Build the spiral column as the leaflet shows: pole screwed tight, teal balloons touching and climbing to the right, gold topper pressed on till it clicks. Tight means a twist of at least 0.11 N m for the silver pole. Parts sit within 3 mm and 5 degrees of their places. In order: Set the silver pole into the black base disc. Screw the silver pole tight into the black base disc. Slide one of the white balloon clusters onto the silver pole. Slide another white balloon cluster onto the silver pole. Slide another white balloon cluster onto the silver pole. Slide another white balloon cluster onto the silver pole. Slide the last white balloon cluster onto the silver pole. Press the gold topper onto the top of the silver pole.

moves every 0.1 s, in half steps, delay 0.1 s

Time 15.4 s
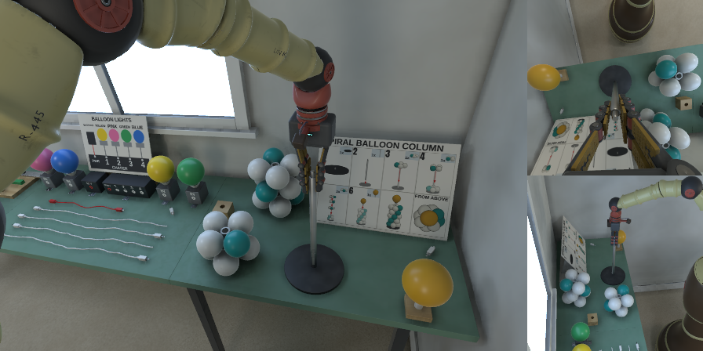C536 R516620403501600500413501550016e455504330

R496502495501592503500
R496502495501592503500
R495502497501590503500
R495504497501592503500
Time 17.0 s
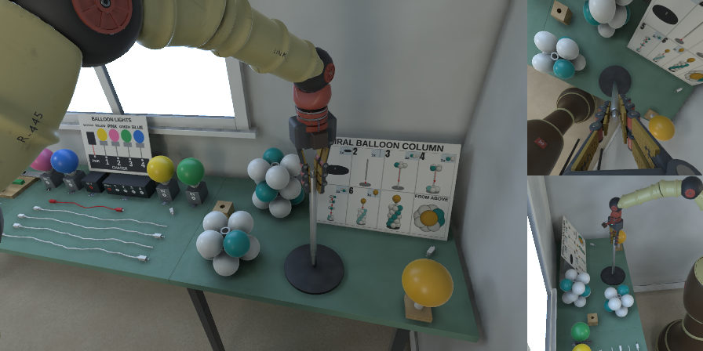C536 R516620403500600500600500509016e455504330

R497502501502590501500
R497502501502578501500
R497502501502546501500
hold
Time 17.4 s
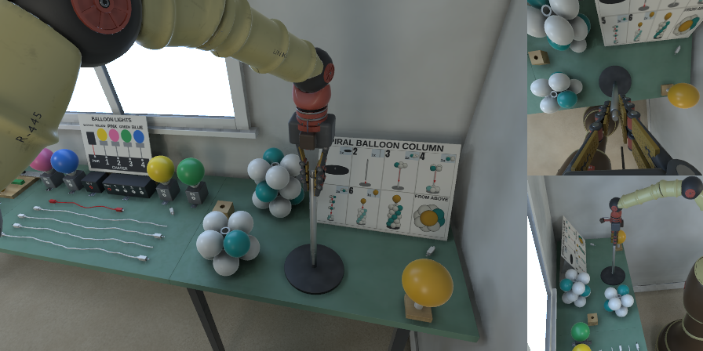C536 R515620403500600500592500460016e455504330

hold
R499496497500500500500
hold
hold
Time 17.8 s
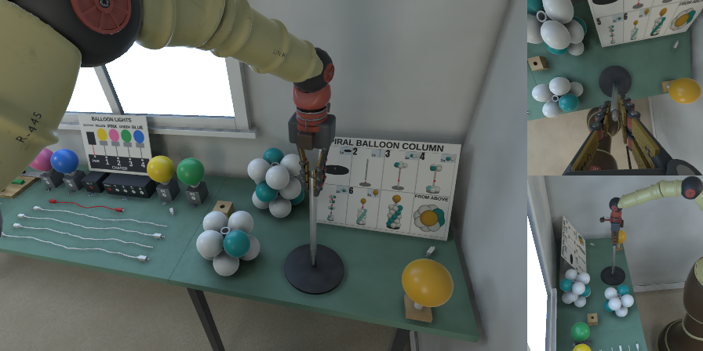C536 R516620403500600500591500459016e455504329

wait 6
R500496496500500500515
R500496496500500500510
hold
hold
hold
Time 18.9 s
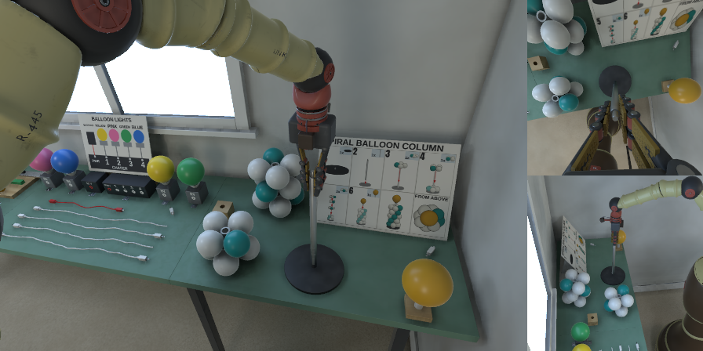C536 R516620403500600500591500459018e455503329

hold
hold
hold
R498498499502480501500
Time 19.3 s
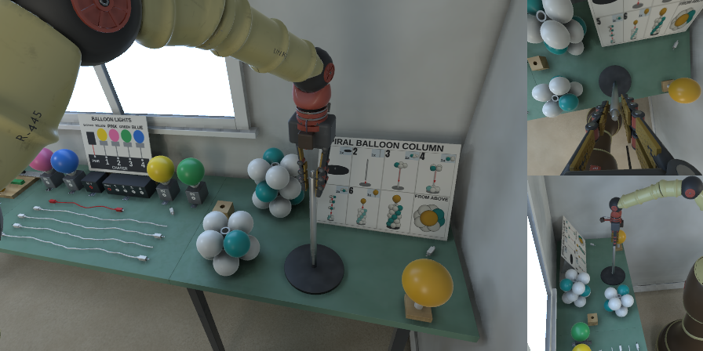C536 R516620403500600499591500459026e455503329

R498500499502438501500
R500502500500402500500
R500500500500386500500
R498498499500382500500
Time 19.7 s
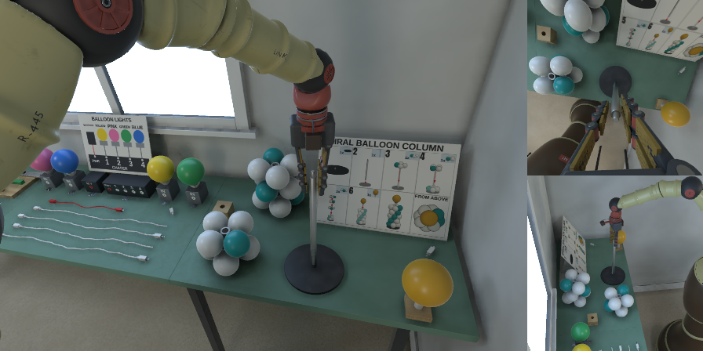C536 R515621403500600499599500515026e455504330

R499496497501382498500
R500496496501384498500
R500496496500384500500
R500498496500384500500
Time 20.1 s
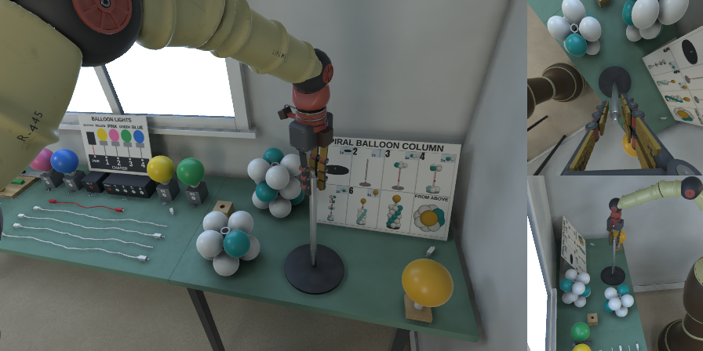C536 R515620403500600500557500582026e455504330

R500498496500384500500
R500496496500384500500
R499496497500384500500
R499496497500384500500
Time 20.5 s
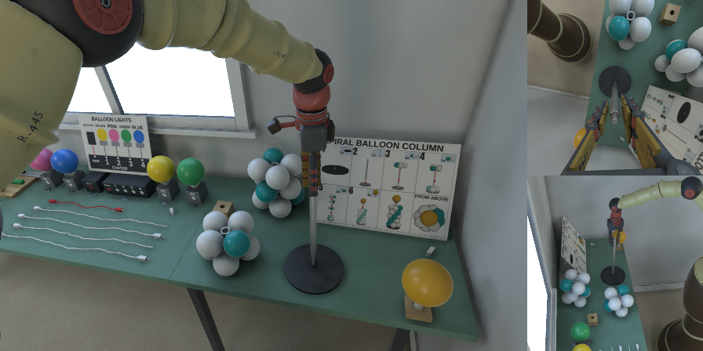C536 R515620403500600500480500598026e455504329

R499498497500384500500
R500496496500382500500
R500496496500382500500
R500496496500384500500
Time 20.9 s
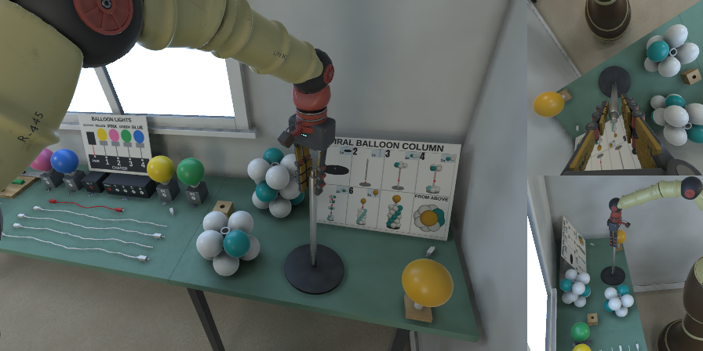C536 R515620403500600500415500552026e455504329

R499498497500384500500
R501498498500384500500
R501496498501384498500
R499496497501384498500
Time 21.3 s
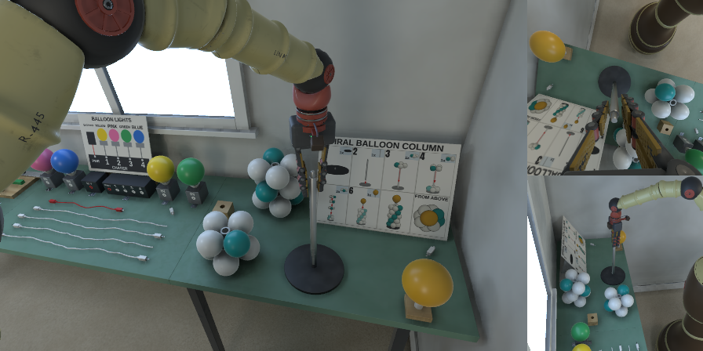C536 R516621403500600500403500474026e455504330

R498496496500384500500
R500496496500384500500
R502496497502384501500
R502498497502382501500
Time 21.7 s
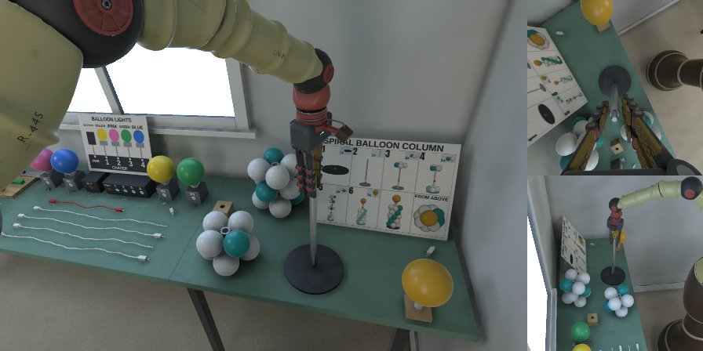C536 R515620403500600500452500412026e455504330

R499498497500382500500
R499496497501384498500
R499496497501384498500
R499496497501404498500
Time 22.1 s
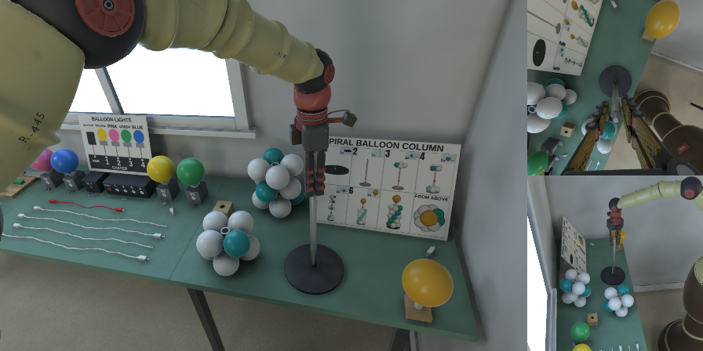C536 R515621403500600500531500405026e455504330

R499496497500446500500
hold
R500496496
hold
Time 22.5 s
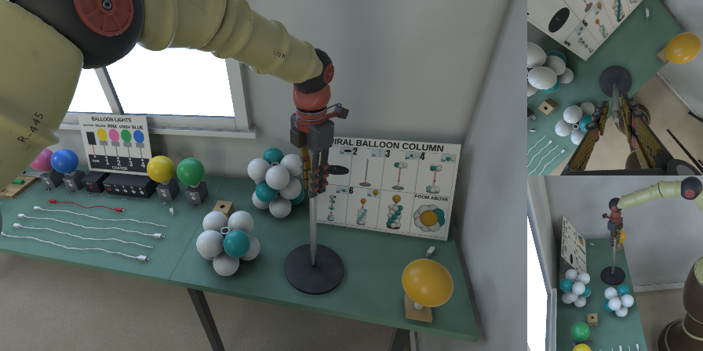C536 R515621403500600500553500415026e455504330

R500496496500500500474
hold
hold
hold
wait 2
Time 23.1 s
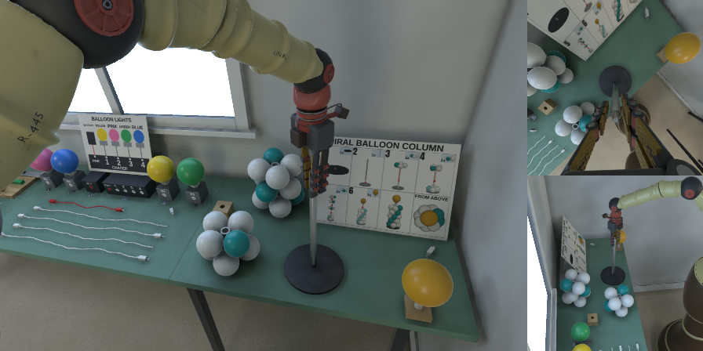C536 R515620403500600499553500415021e455504330

hold
hold
hold
hold
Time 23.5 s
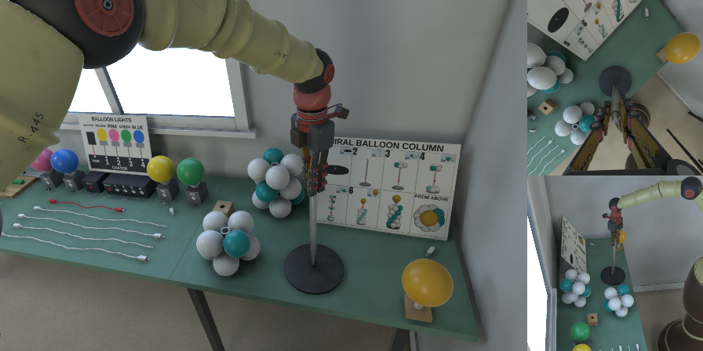C536 R516620403500600499553499415016e455504330

R499496497502506501500
R499496497502542501500
R499498497500584500500
R499498497500610500500
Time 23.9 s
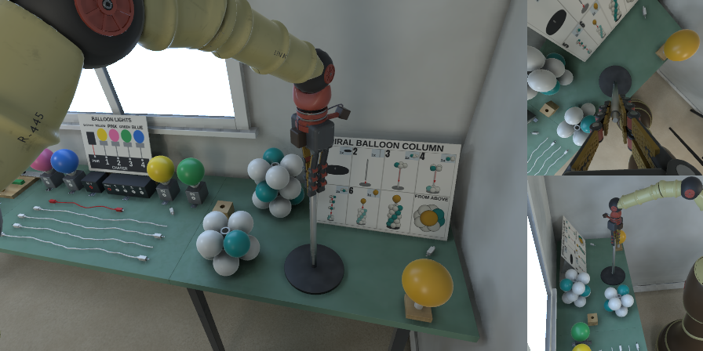C536 R516620403500600500536500407016e455504330

R499498497500616500500
R499498497500616500500
R499498497500616500500
R499496497500616500500
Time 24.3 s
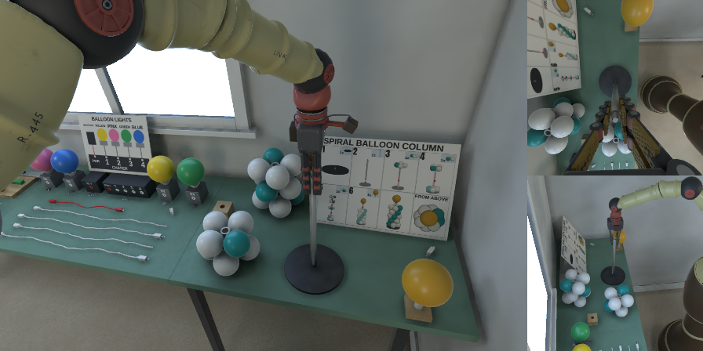C536 R516621403500600500458500409016e455504330

R498498496500616500500
R498498496500616500500
R498498496502616501500
R498498496502616501500
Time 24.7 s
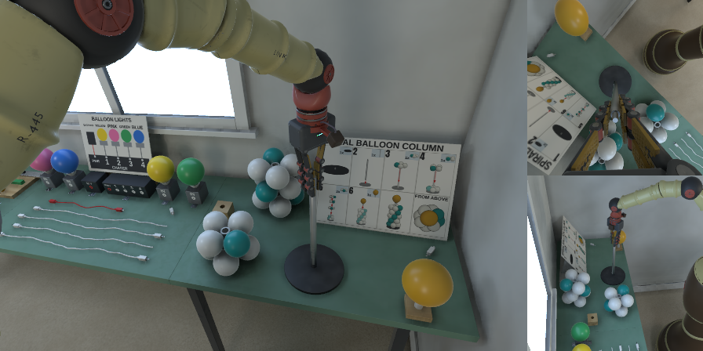C536 R516621403500600500405500467016e455504330

R498498496502618501500
R498498496499618502500
R498498496499616502500
R497498498499616502500
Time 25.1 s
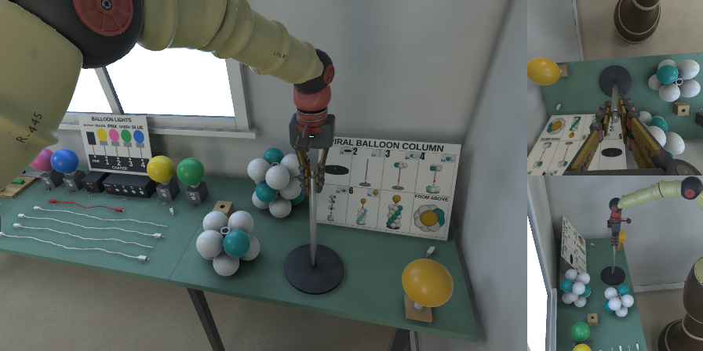C536 R516621403500600500412500547016e455504330

R497496498502616501500
R497496498502618501500
R497498498502618501500
R497498498501616503500
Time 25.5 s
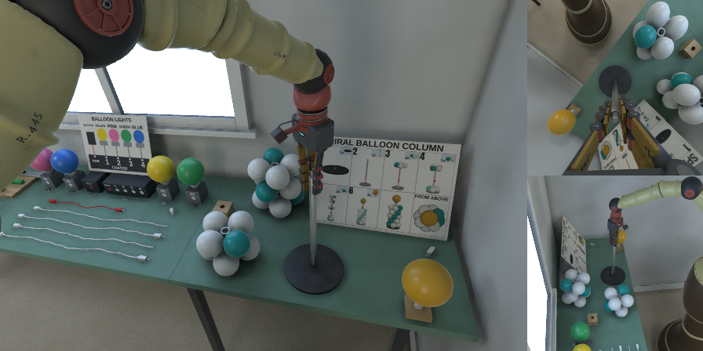C536 R516621403501600500473500596016e455504329

R497498498501616503500
R497498498502616501500
R497498498502616501500
R498498499502616501500
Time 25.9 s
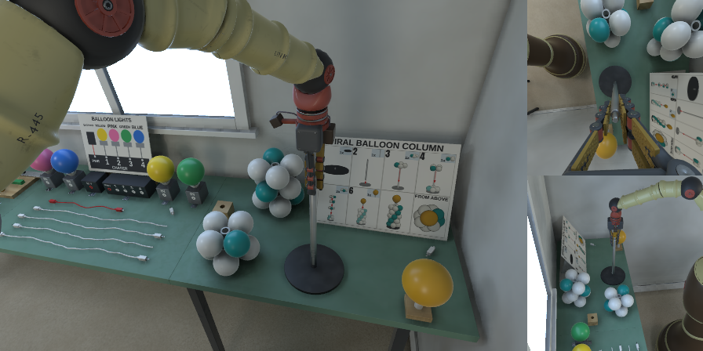C536 R516621403500600500551500586016e455504329

R498498499502618501500
R498498499502618501500
R498498499502616501500
R498498499502616501500
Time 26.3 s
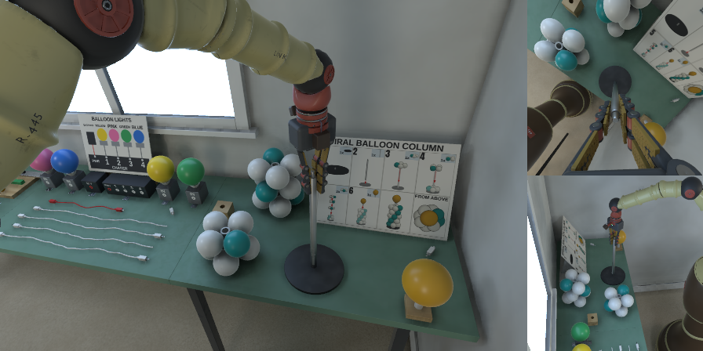C536 R516621403500600500598500522016e455504330

R498496499502612501500
R498496499502576501500
R498496499500534500500
hold
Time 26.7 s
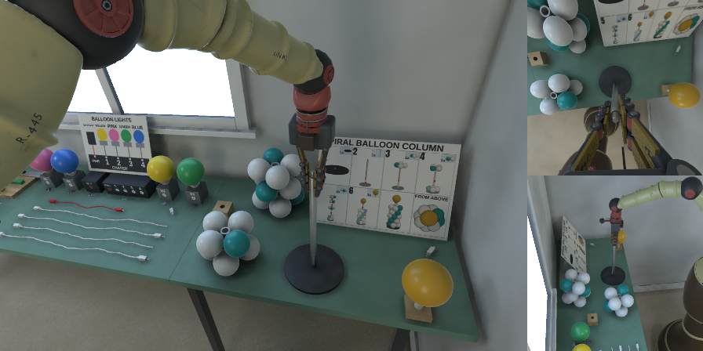C536 R516621403500600500591500459016e455504330

hold
R499496497502498501515
R499496497502498501510
hold
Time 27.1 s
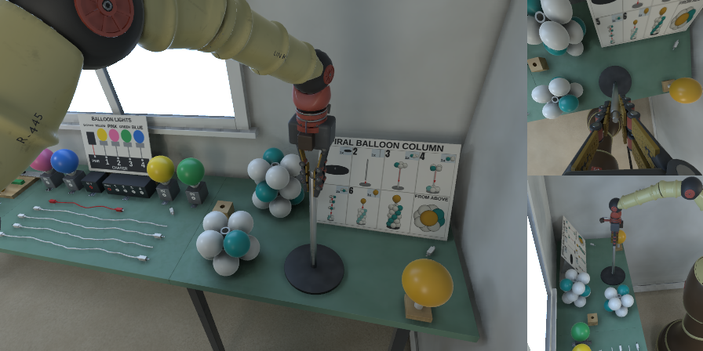C536 R516621403500600500591500458016e455504329

hold
R499496497500500500500
hold
R499498497500494500500
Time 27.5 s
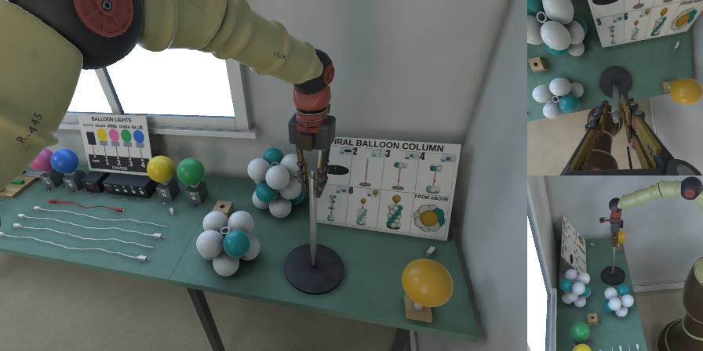C536 R515621403500600500591500459026e455504330

R499498497500458500500
R500498496500416500500
R500496496500390500500
R500496496500384500500
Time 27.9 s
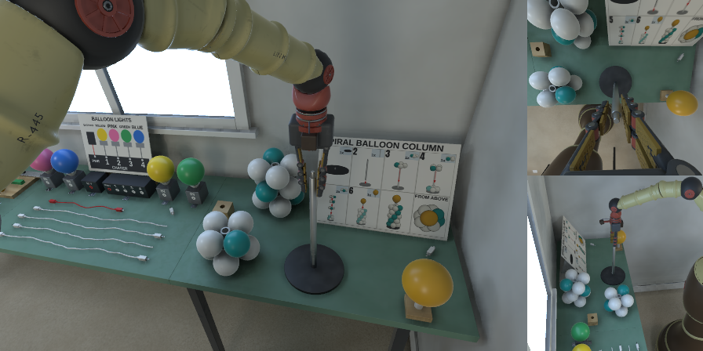C536 R515621403500600500600500495026e455504330

R499496497502384501500
R499496497502384501500
R500496496501384498500
R500496496501382498500
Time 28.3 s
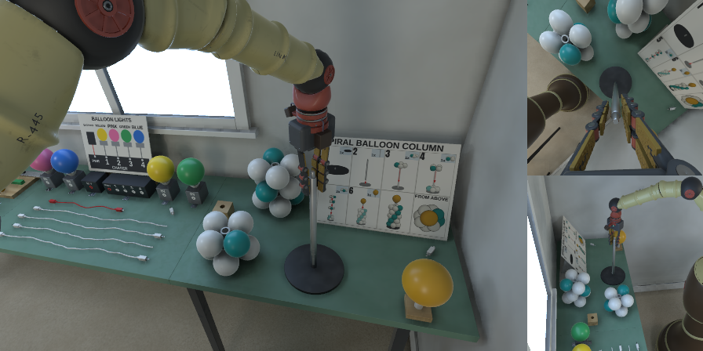C536 R515621403500600500572500569026e455504329

R499498497500382500500
R499498497500384500500
R501498498500384500500
R500496496500384500500
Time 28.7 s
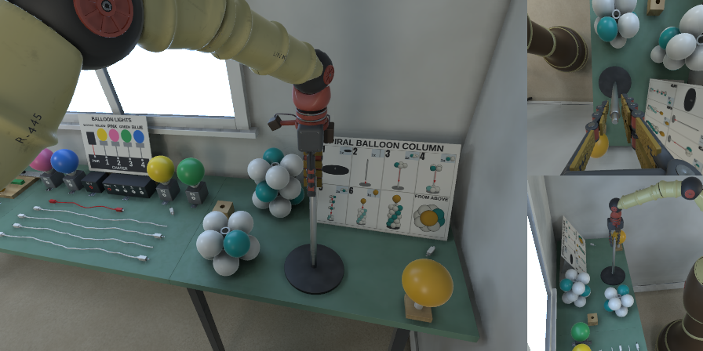C536 R515621403500600500499500600026e455504330

R500496496500382500500
R500496496500382500500
R499496497500384500500
R499496497501384498500
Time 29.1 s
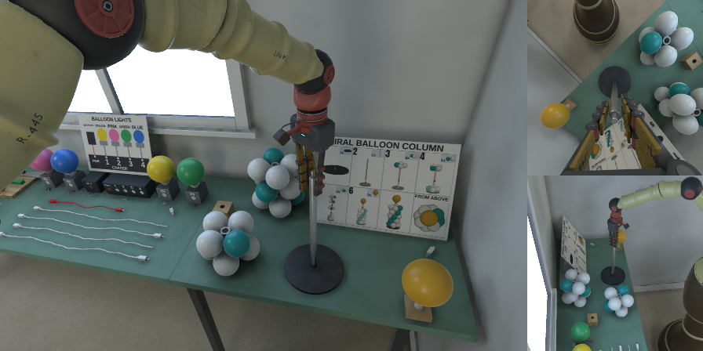C536 R515621403500600500426500568026e455505330

R499498497501384498500
R500498496500384500500
R500496496500384500500
R499496497500382500500
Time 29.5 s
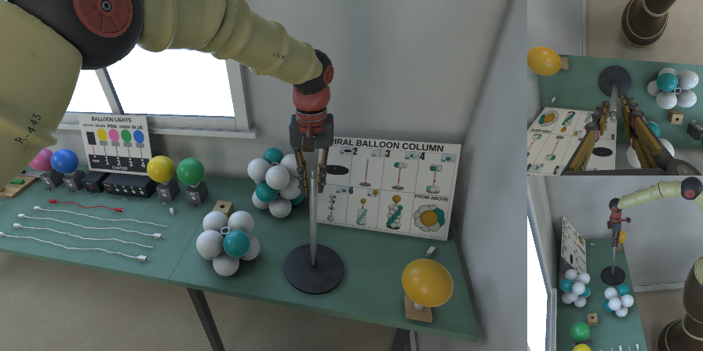C536 R515621403500600500400500494026e455504330

R499496497500382500500
R499496497500384500500
R500496496501384498500
R500498496503384499500
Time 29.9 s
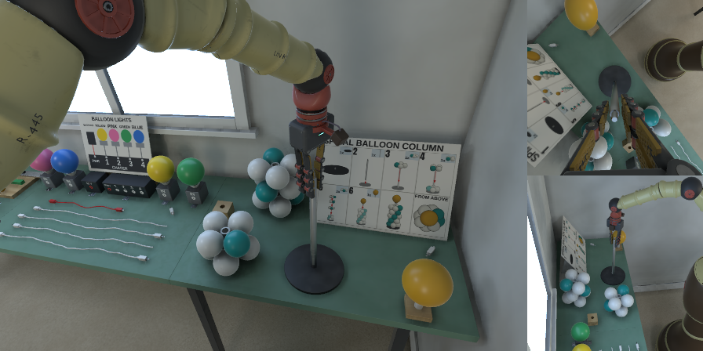C536 R515621403500600499436500423026e455504330

R499498497500382500500
R499496497500382500500
R499496497500382500500
R500496496500390500500
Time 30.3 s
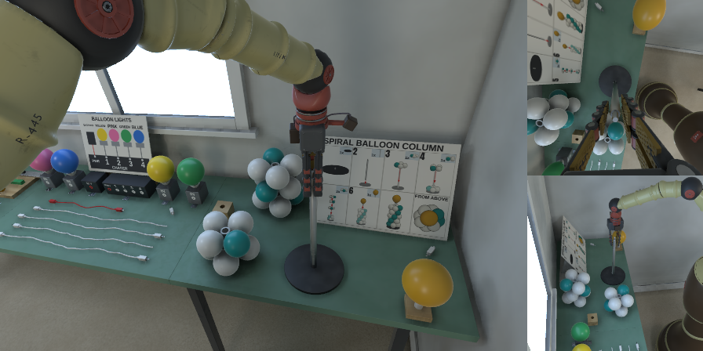C536 R515621403500600500513500401026e455504330

R500496496500424500500
hold
hold
hold
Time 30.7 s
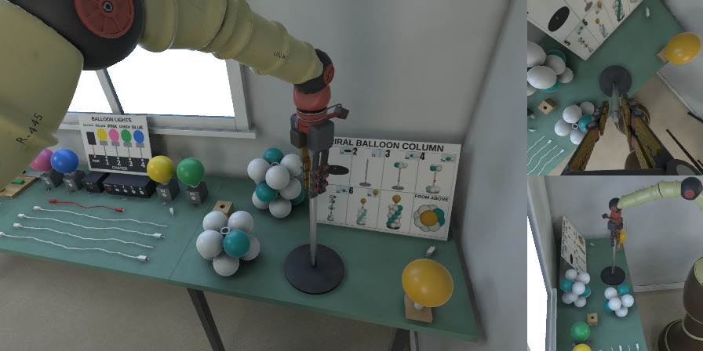C536 R515621403500600499554500416026e455505330

R499498497500500500474
hold
hold
hold
hold
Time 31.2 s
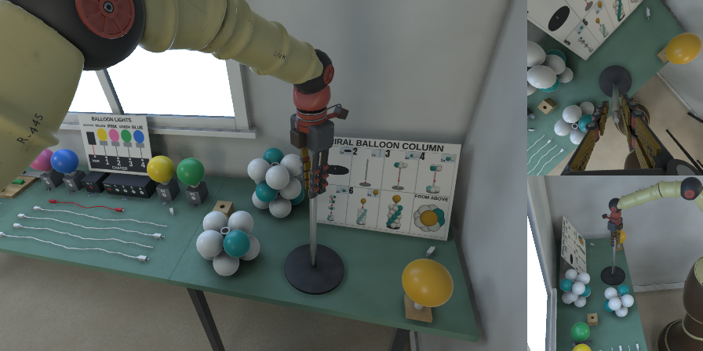C536 R515621403500600499554499416022e455505330

hold
hold
hold
hold
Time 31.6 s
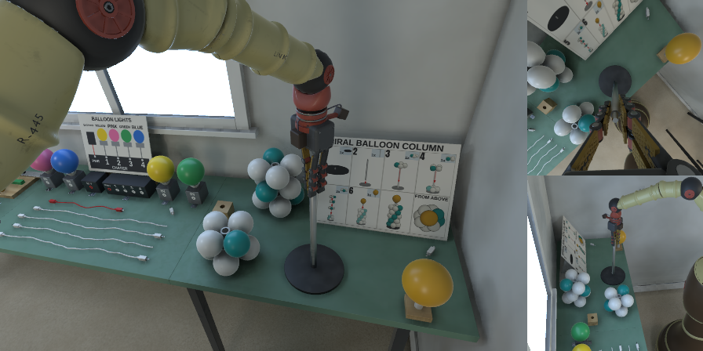C536 R515621403500600499554499416016e455505330

hold
R499496497503520499500
R499496497502564501500
R499496497502600501500
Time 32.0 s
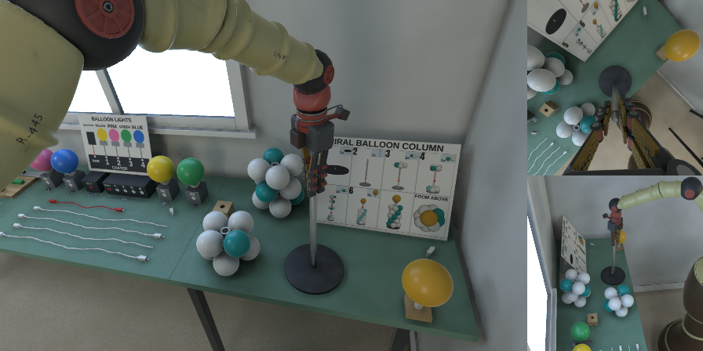C536 R515621403500600500538500407016e455504329

R499496497500614500500
R499496497500616500500
R499496497500616500500
R499496497500616500500
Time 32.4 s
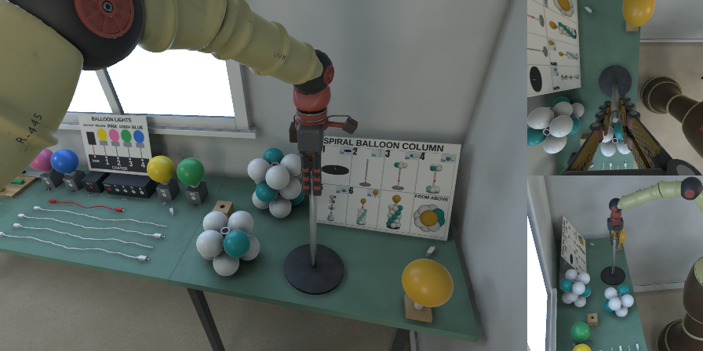C536 R515621403500600500460500409016e455504330

R499496497500618500500
R499496497500618500500
R499496497502616501500
R498496496502616501500
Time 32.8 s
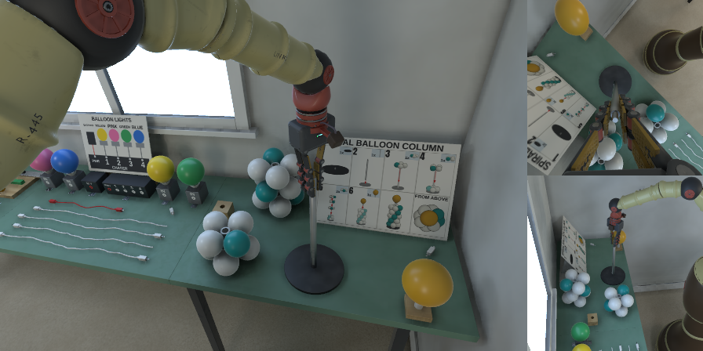C536 R516621403500600500406500467016e455505330

R498496496502618501500
R498496496499618502500
R498496496499616502500
R498496496499616502500
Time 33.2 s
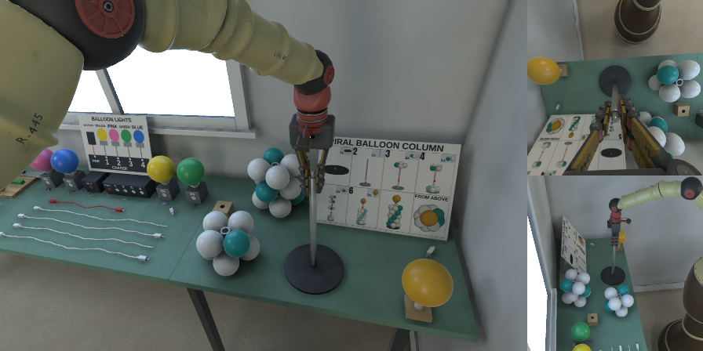C536 R516621403501600500411501546016e455505330

R498496496502618501500
R498496496502618501500
R497496498502616501500
R497496498501616503500
